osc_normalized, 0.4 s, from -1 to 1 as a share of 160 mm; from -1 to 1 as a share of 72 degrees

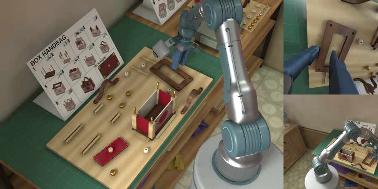R 547 -261 63, 4 23 -97, -2 97 23, 36. Camera -260 774 1404, 45 -46 -76, -71 -70 0

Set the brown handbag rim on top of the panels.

[-0.002, 0.004, -0.038, -0.009, 0.000, 0.000, 0.21]
